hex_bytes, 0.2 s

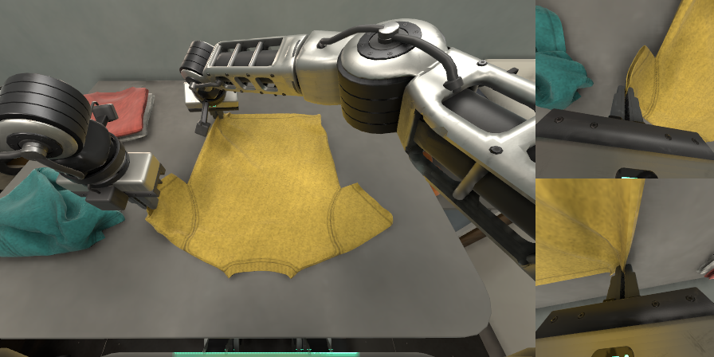R -131 361 489, -10 84 53, -99 -4 -12, 4. L -212 337 206, -1 99 17, 100 1 1, 4. Base. Head 0 53. Camera 1172, 0 80 61, 100 0 0

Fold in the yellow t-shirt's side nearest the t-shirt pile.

7D07CF7AB7CE80D83CF1E826892703818836803FFF800800800800800
